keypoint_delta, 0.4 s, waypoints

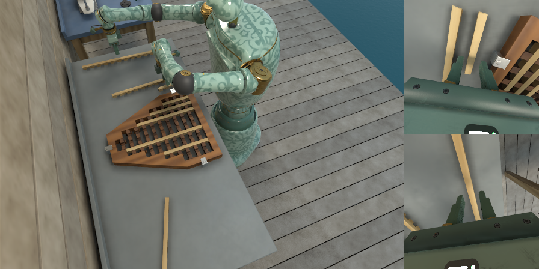R -461 1004 1147, 0 100 0, -33 0 94, 30. L -175 1024 944, 0 100 0, 46 0 -89, 33. Base. Camera 1080, 1 86 52, 100 -1 0

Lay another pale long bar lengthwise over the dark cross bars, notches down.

R500500500 L499535498 B500500500
